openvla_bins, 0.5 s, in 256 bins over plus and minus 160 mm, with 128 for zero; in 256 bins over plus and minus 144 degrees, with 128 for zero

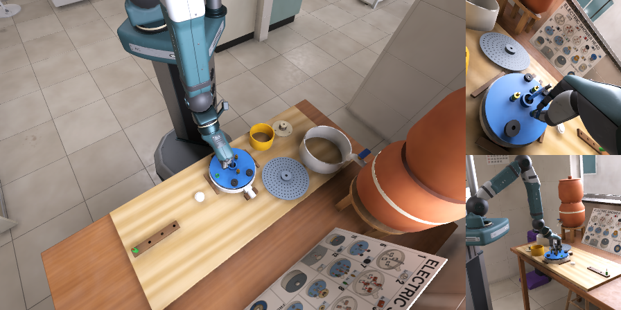R -33 27 755, -5 53 84, 53 73 -43, 0, tips 15 37 124, 17 55 126, 6 43 69. Base. Camera 748, 2 -52 -86

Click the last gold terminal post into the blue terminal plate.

128 123 120 128 128 128 0 128 128 128 128 128 128 128 129 127 128 128 128
